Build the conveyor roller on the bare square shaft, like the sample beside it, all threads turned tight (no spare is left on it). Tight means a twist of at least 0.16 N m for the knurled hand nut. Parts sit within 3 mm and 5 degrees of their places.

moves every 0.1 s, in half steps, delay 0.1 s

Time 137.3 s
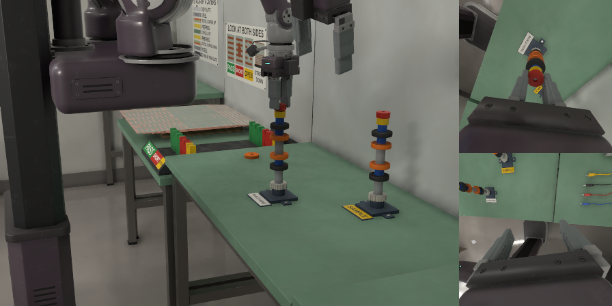C516 R534531493513595530551520417094e480425482 L527576618499600499585501552031e491460601

L500500500501608498500
L500500500501608498500
L500500500501610498500
L500500500501610498500
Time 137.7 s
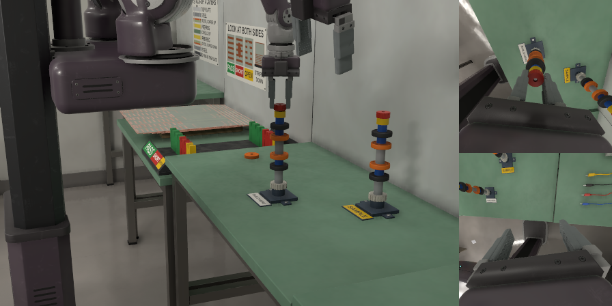C516 R534531493513595530551520417094e480425482 L527576618499600500596501472031e491461601

L498500499501600498514
L498500499501564498500
hold
L498498499
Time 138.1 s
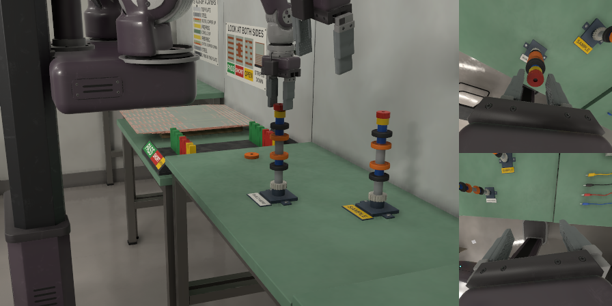C516 R534531493512595530551520417094e480425482 L527576618500600500564500423045e491461600

L498498499500492500500
Re500502500 L497498501500454500500e505496504
L497498501500412500500
L498498499499394497500
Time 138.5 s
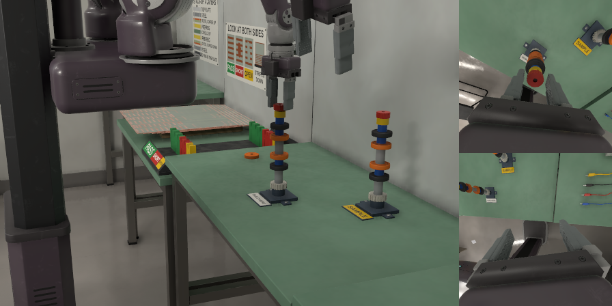C516 R534530493513595530551520417094e480426482 L527576618500600500580500441045e492460601

L498498499499392497500
L498498499500392500500
L498498499500390500500
L498498499500392500500
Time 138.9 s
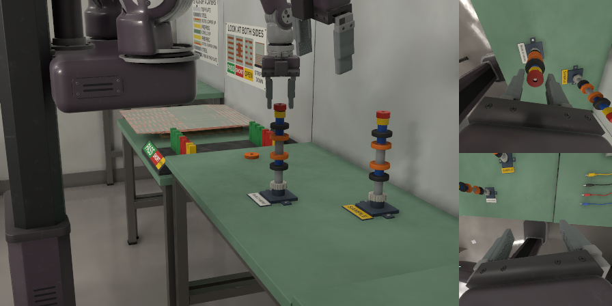C516 R534531493513595530551520417094e480426482 L527576618500600500598500519045e492460601

L498498499498392499500
L498498499498392499500
L498498499500392500500
L498498499500392500500
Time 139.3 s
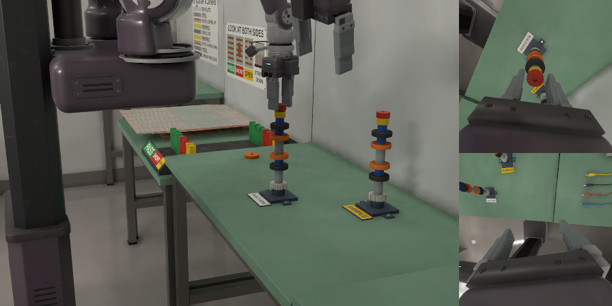C516 R534531493513595530551520417094e480426482 L527576618500600500553500585045e492460601

L498498499498390499500
L498498499498390499500
L498500499500392500500
L498500499500390500500
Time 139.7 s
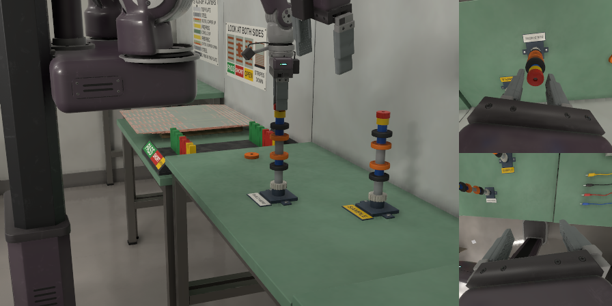C516 R534531493513595530551520417094e480426482 L527576618500600500474500597045e492460601

L496498498498390499500
L497498501499392497500
L497498501500392500500
L498498499500390500500
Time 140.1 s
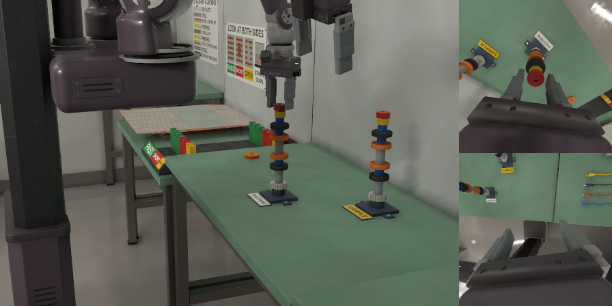C516 R534531493513595530551520417094e480426482 L527576618500600500416500555045e491460601

L498498499500390500500
L498498499499392497500
L498498499499392497500
L498498499500390500500
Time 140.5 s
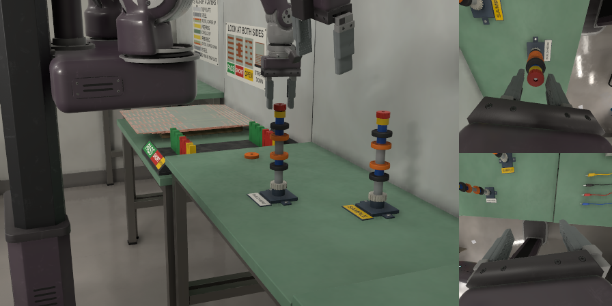C516 R534531493512595530551520417094e480426482 L527576618500600500406500466045e491460601

L498498499500390500500
L498498499500390500500
L498498499498392499500
L498500499499392497500
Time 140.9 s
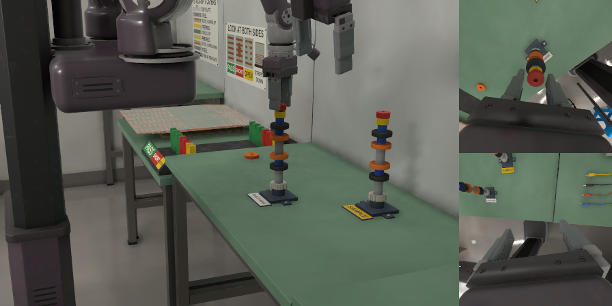C516 R534531493513595530551520417094e480426482 L527576618500600500462500407045e491460601

L498500499501398498500
L498498499500438500500
L498498499500478500500
hold
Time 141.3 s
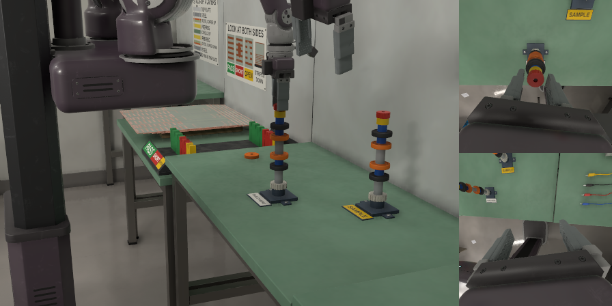C516 R534531493513595530551520417094e480426482 L527576618500600500519500402045e491460601

L498498499500500500460
L498498499500500500460
L498498499500500500460
hold
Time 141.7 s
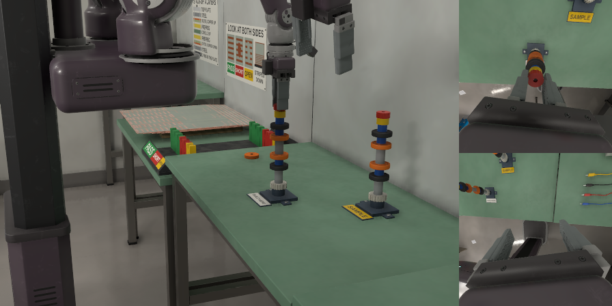C516 R534531493513595530551520417094e480426482 L527576618500600500521500402031e491460600

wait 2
L497498501500546500500
L497498501500592500500
L497498501502610501500
L497498501502610501500
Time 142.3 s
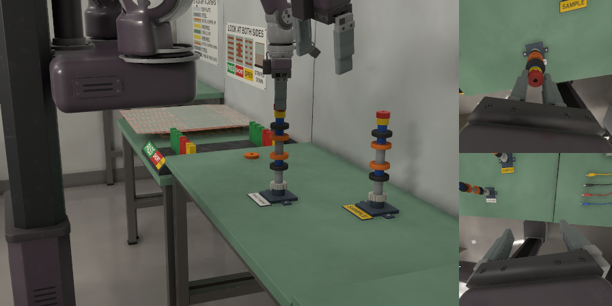C516 R534531493512595530551520417094e480426482 L527576618500600500477500403031e491460601

L497498501502610501500
L497498501502608501500
L497498501502608501500
L497498501502610501500
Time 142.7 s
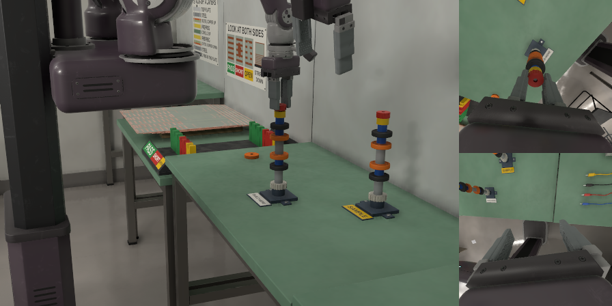C516 R534531493513595530551520417094e480426482 L527576617500600500413500451031e491460600

L499498502502610501500
L499498502503608499500
L499498502501608498500
L499498502502610501500
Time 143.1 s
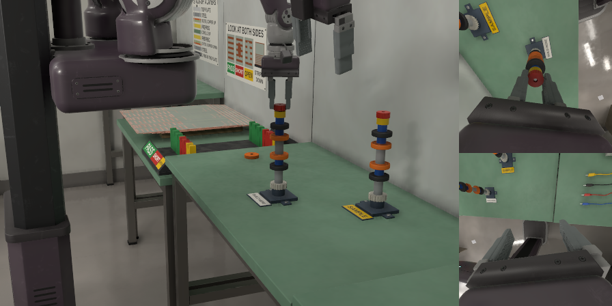C516 R534531493513595530551520417094e480426482 L527576617500600500405500532031e491461600

L499498502502608501500
L499498502500608500500
L499498502503608499500
L501498503503610499500
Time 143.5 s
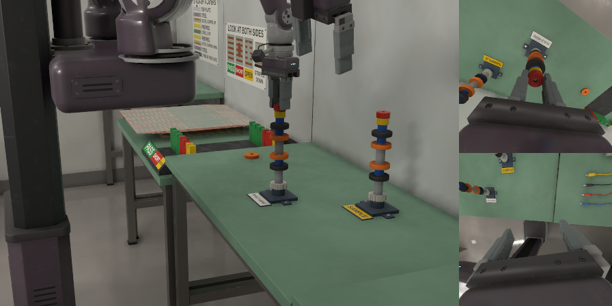C516 R534531493513595530551520417094e480426482 L527576617500600500459500591031e491461600

L502498501502608501500
L500498500502608501500
L500498500503610499500
L500498500503610499500
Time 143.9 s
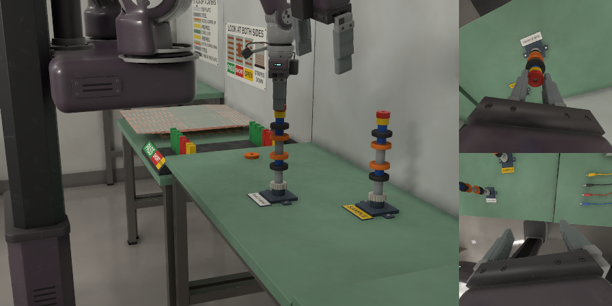C516 R534531493513595530551520417094e480426482 L527576618500600500539500592031e491461601

L500498500503610499500
L500498500501610498500
L500498500501608498500
L500498500503608499500
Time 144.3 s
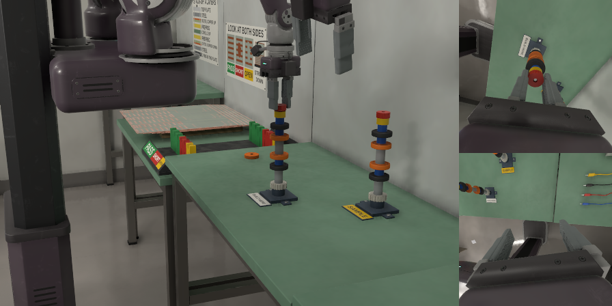C516 R534531493513595530551520417094e480426482 L527576618500600499594501534031e491461601

L500498500503610499500
L498498499501608498500
L498498499501610498500
L498498499501602498514
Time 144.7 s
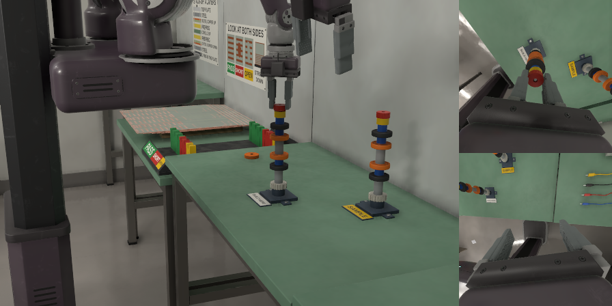C516 R534531493512595530551520417094e480426482 L527576618500600500589500454031e491461600

L498498499500564500500
L498498499500522500500
hold
L498500499501492498500
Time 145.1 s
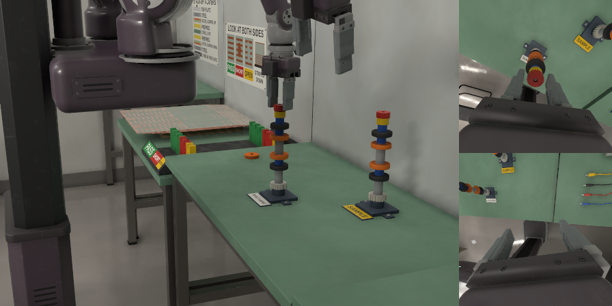C516 R534531493513595530551520417094e480426482 L527576618500600500564500423045e491461600

L498500499501454498500
L498498499500414500500
L498498499498394499500
L498498499498392499500
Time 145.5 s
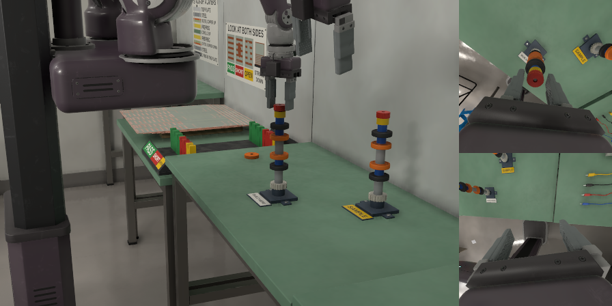C516 R534531493513595530551520417094e480426482 L527576618500600500591500458045e491461600

L498498499500390500500
L498498499500390500500
L498498499500392500500
L497498501500392500500
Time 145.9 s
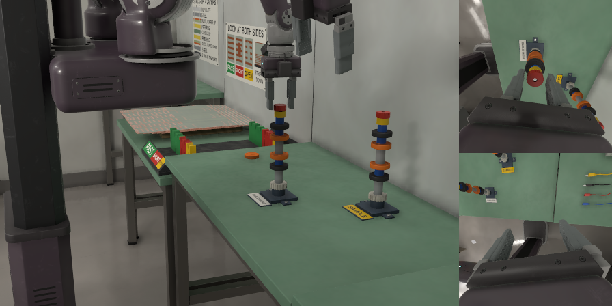C516 R534531493513595530551520417094e480426482 L527576618500600500592500538045e491461600

L498500499498392499500
L498500499498392499500
L496498498500390500500
L496498498500390500500
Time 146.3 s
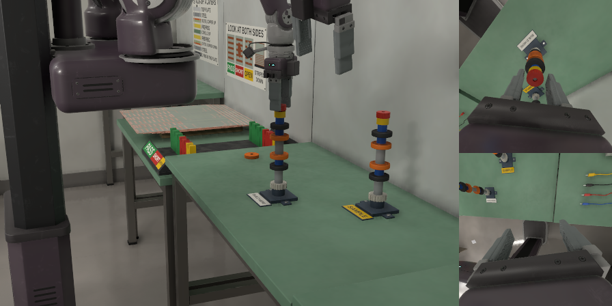C516 R534531493513595530551520417094e480426482 L527576618500600500535500594045e491461600

L498498499500390500500
L498498499500392500500
L498498499499392497500
L498498499499392497500
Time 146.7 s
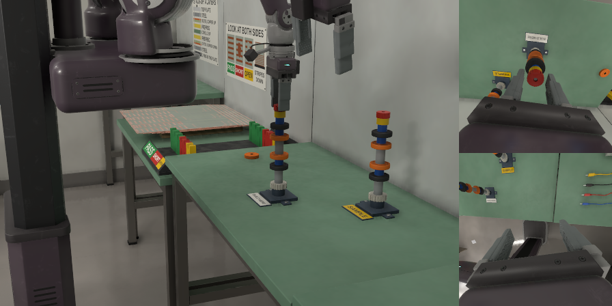C516 R534531493513595530551520417094e480426482 L527576618500600500455500589045e491461600

L497498501498392499500
L497498501500392500500
L498498499500390500500
L498498499498398499500
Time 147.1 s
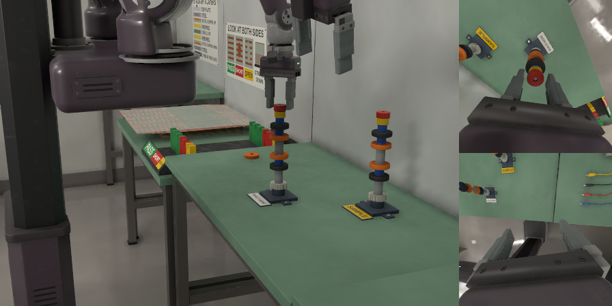C516 R534531493513595530551520417094e480426482 L527576618500600500404500527045e491461600

L498498499498436499500
hold
hold
L498498499500500500460
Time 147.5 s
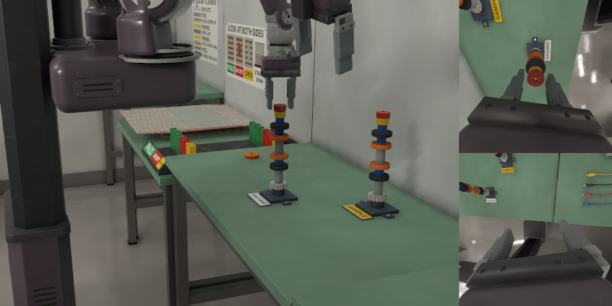C516 R534531493513595530551520417094e480426482 L527576618500600500401500489045e491461600

L498498499502500501460
L498500499500502500464
hold
L498500499501500498500
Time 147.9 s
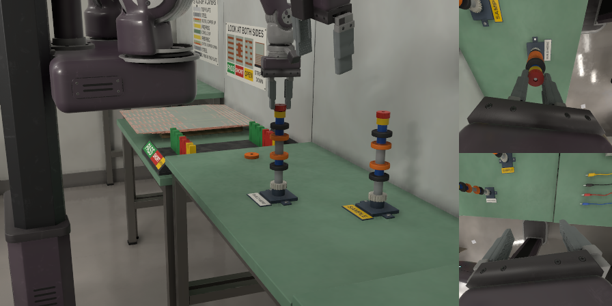C516 R534531493513595530551520417094e480426482 L527576618500600500401500489030e491461600

hold
L500500500500500500500
hold
hold
